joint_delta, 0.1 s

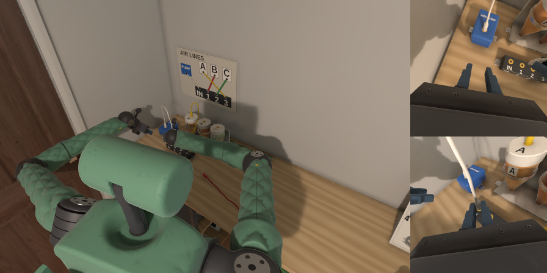R joints 77 -8 -96 67 -152 46 68, 896 435 111, 69 46 -56, 55 -84 0, 12. L joints 49 68 -53 91 -111 51 10, 877 593 115, 60 -11 -80, -19 -98 0, 30. Torso joints 717. Base. Camera -198 -292 1094, 71 34 -61, 38 -92 -6

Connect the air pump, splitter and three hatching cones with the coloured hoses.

R493476494446505470489488 L523509494501540582472500 B500500500
